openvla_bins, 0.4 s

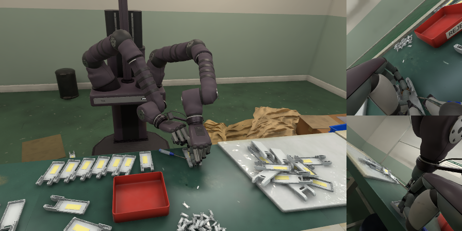R 61 137 943, 47 88 -4, 57 -34 -75, 0, tips 22 47 89, 16 43 141, 7 35 80, -9 32 71, -22 31 63. L 79 183 878, -1 92 38, -21 -37 90, 0, tips 17 -31 122, 18 -47 122, 7 -37 66, -9 -37 58, -23 -36 52. Camera 574, 3 -88 -47

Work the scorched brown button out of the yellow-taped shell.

128 128 128 128 128 128 0 128 128 128 128 128 128 128 128 128 128 128 128 128 128 128 128 126 128 128 128 128 1 128 128 128 128 128 128 128 128 128 128 128 128 128 128 128
